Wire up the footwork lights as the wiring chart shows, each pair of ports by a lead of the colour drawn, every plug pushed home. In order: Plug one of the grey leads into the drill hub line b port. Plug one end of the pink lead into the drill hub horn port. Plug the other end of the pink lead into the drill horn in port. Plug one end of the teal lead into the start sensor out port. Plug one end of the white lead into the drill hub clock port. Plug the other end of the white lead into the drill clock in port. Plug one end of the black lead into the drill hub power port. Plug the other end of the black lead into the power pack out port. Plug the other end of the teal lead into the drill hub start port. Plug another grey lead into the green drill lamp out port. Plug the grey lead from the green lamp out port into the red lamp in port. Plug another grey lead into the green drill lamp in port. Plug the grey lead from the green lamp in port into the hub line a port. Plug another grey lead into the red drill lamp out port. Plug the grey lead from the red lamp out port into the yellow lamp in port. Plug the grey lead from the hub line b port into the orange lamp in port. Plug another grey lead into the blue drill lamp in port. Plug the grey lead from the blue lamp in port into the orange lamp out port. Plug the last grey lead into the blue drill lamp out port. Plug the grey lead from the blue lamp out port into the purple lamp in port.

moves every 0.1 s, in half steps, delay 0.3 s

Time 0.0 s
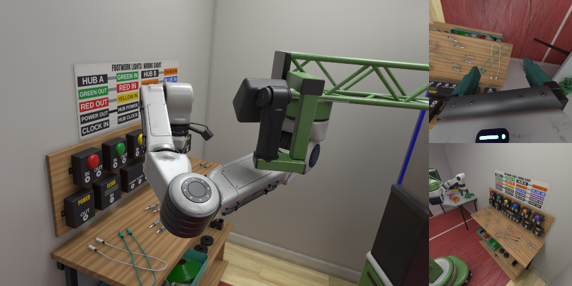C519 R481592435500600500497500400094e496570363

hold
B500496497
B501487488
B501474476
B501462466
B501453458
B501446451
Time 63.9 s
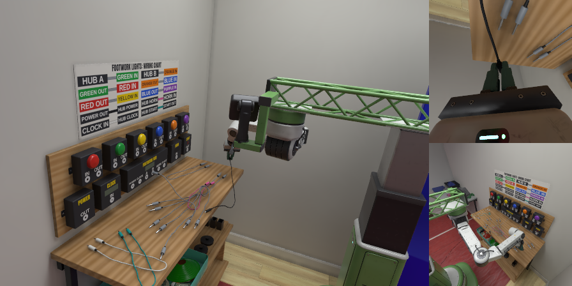C519 R538663650497590543400500492011e617600595

R496542522501484503500
R496532513
R497524510500496500500
R497516505
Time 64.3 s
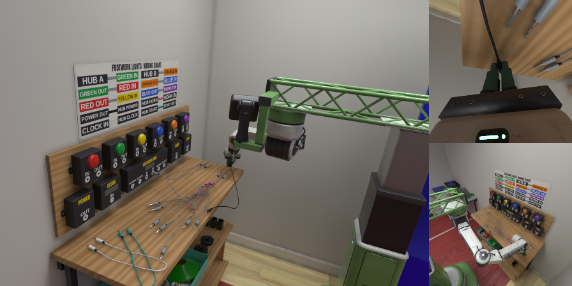C519 R539677658492591541402500479011e615608594

R498510504
R499504502
hold
hold
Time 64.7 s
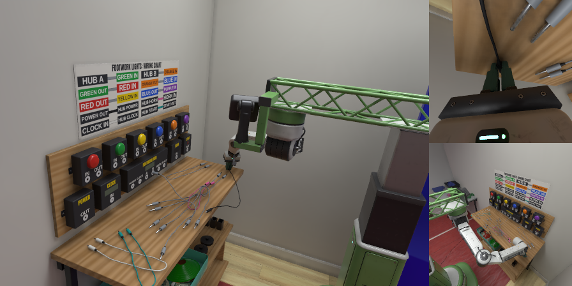C519 R539683660489591541403500475011e613611594

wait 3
R500498500
hold
R500498500
hold
hold
R500498500500500500521
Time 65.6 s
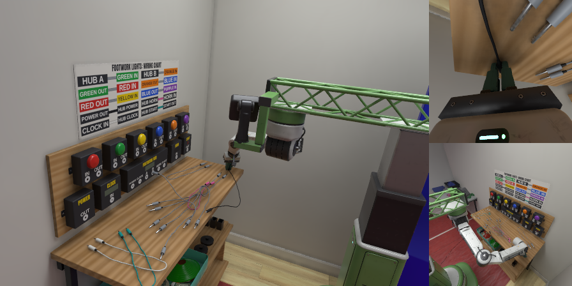C519 R538684661489591541403500475011e613612594

hold
hold
hold
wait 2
R500492500
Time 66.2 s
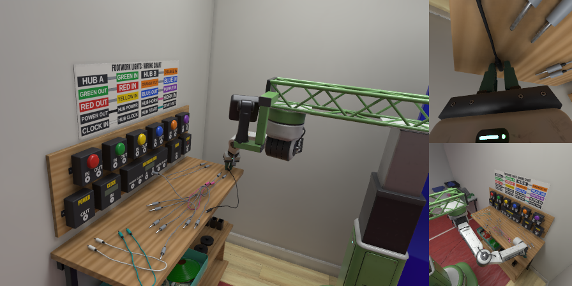C519 R538683661489591541403500475024e613611594

R500478500
R502466501
R501464498
R501472498
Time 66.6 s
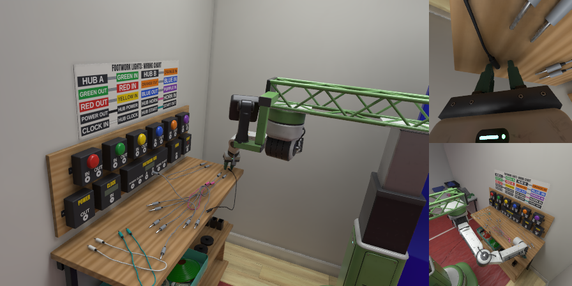C519 R538682661489591541403500475032e613611594

R500486500
hold
hold
hold
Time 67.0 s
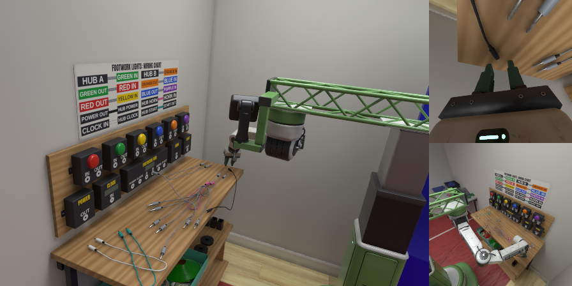C519 R539676661489591541403500475032e614607594

hold
R505506494500492500500
R512516488500482500500
R516528485500480500500
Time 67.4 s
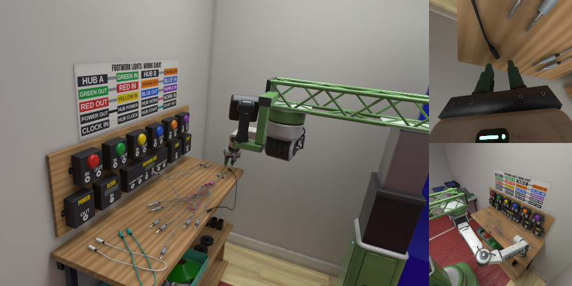C519 R539676661489591541403500475032e614607594

R512534488500482500468
R507530495e508524488
R505520498500496500500
R500510500
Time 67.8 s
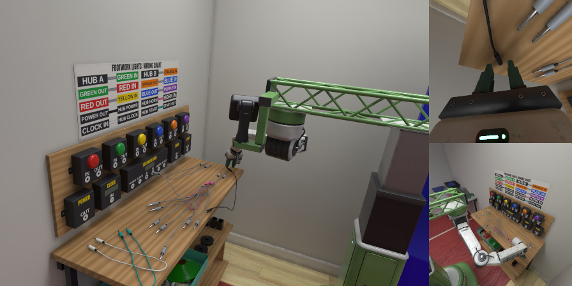C519 R541680658485591539406500465032e617609592

R500502500
hold
hold
R500500500
